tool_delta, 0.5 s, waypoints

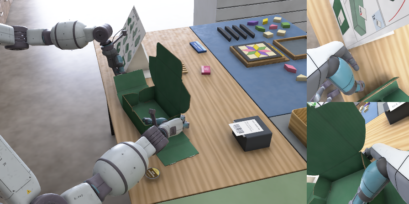R 13 890 1132, -32 37 87, 94 20 26, 119, tips 21 -24 146, 30 140 148, 6 140 148. L -180 877 1455, 40 64 -66, 17 -76 -63, 20, tips 21 -30 153, 23 -86 155, 9 -54 93. Base. Camera 941, -2 58 82, 100 4 0

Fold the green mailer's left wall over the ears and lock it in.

R492499505500503497500t492502500i500497501 L523552550493500499501t500500500i500500500m500500500 B500500500
